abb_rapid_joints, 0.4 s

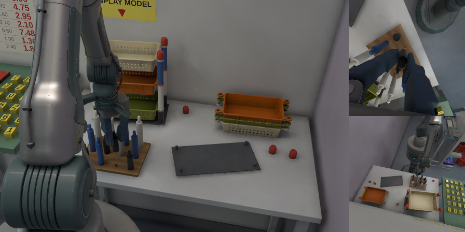R joints -24 33 123 0 24 -35, 435 183 121, 0 0 -100, -86 50 0, 19. Torso joints 253. Base. Camera -262 -369 849, 73 36 -59, 45 -89 1
MoveAbsJ [-24.3,33.1,123.3,-0.1,23.5,-35.4], vmax, fine, tool0;
g_MoveTo 19.3;
Set_torso [252.9];
Set_base [0.0,0.0,0.0];

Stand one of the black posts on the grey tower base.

MoveAbsJ [-15.8,31.0,119.0,0.3,29.9,-47.5], vmax, fine, tool0;
g_MoveTo 9.8;
